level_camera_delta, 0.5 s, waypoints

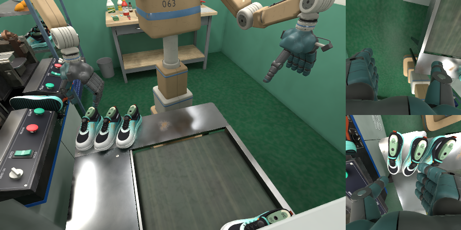R -418 489 641, -3 99 -12, 99 4 10, 81, tips 0 -57 181, 43 49 184, 14 49 184, -14 49 184, -43 49 184. L 479 400 686, 0 100 0, -90 0 -44, 156, tips 0 97 180, 43 -93 183, 14 -93 183, -14 -93 183, -43 -93 183. Camera 747, -2 69 73, 100 3 0

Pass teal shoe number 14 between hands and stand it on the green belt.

R453561543490514497491t500507500i500497500m500497500r500497500l500497500 L500500500500500500500
